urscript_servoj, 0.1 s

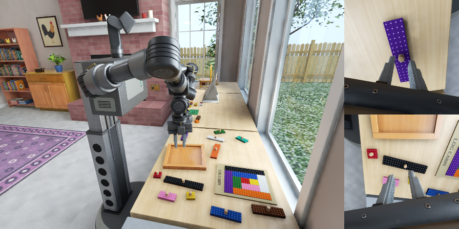R joints 110 21 -126 125 -56 0 77, 418 -176 924, -1 0 -100, 93 36 -1, 28. L joints 82 40 -124 123 -59 -25 53, 357 282 773, 0 1 -100, -91 41 0, 28. Torso joints 747. Base. Camera 580 -910 1382, -24 90 -37, 97 24 -4
servoj([1.9160, 0.3624, -2.2011, 2.1834, -0.9803, 0.0013, 1.3434]) # right
rq_move(189) # right
servoj([1.4299, 0.7053, -2.1623, 2.1441, -1.0318, -0.4444, 0.9311]) # left
rq_move(190) # left
set_torso([0.747])
set_base([0.000, 0.000, 0.0000])

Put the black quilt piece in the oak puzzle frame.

servoj([1.7792, 0.4053, -2.1993, 2.1151, -1.0025, -0.1044, 1.4040]) # right
servoj([1.4287, 0.7033, -2.1623, 2.1429, -1.0323, -0.4446, 0.9322]) # left
set_base([0.000, 0.000, 0.0001])
